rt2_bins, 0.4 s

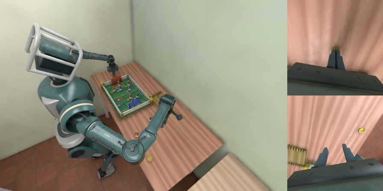R 461 -388 207, 0 0 -100, -84 -54 0, 46. L 470 454 27, -1 0 -100, 99 -13 -1, 3. Base. Camera 100 -703 925, 38 58 -72, 84 -54 1

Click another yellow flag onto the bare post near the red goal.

0 128 128 128 128 128 128 148 137 120 173 128 128 128 255 128 128 128
